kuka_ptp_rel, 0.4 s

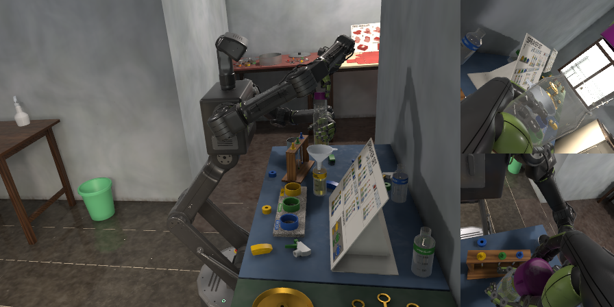R joints 114 -6 -89 52 142 -102 -62, 393 93 1165, -4 -23 -97, -69 71 -14, 47, tips 15 15 124, 24 76 125, 7 78 125, -10 43 56, -22 42 51. L joints 30 41 -33 105 128 -59 19, 372 50 1023, -65 -76 -4, -76 65 3, 26, tips 14 -13 123, 24 -61 127, 4 -47 124, -12 -56 121, -27 -74 109. Torso joints 404. Base. Camera 392 -1496 1642, -23 88 -41, 97 20 -11

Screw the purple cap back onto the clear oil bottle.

R: PTP_REL {A1 -0.13, A2 -0.29, A3 -0.05, A4 -0.43, A5 -0.15, A6 -0.08, A7 -0.15}
R: GRIP(32.7)
L: PTP_REL {A1 -0.09, A2 0.06, A3 0.11, A4 -0.04, A5 0.13, A6 -0.10, A7 -0.12}
L: GRIP(10.3)
L: SET_thumb({thumb_x -0.4, thumb_y -1.1, thumb_z -1.2})
L: SET_index({index_x 0.4, index_y 1.0, index_z -1.5})
